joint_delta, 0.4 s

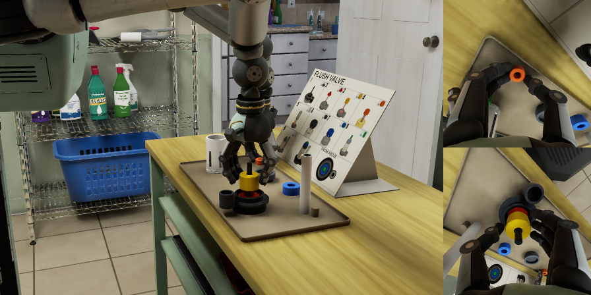R joints 100 3 -114 95 -65 7 36, 471 38 86, 1 1 -100, -82 57 0, 48, tips 0 -32 145, 23 31 147, 0 33 147, -23 31 147. L joints 97 45 -126 87 -59 6 -92, 555 340 26, 0 0 -100, 71 -71 0, 21, tips 0 20 145, 23 -17 146, 0 -18 147, -23 -103 129. Torso joints 668. Base. Camera 269 -998 469, 13 95 -29, 99 -13 -1

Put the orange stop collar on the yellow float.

R502500502501498502501510t500494500i500506500m500504500r500506500 L502501501501498501500482t500485493i500510496m500514495r500509508 B500500500
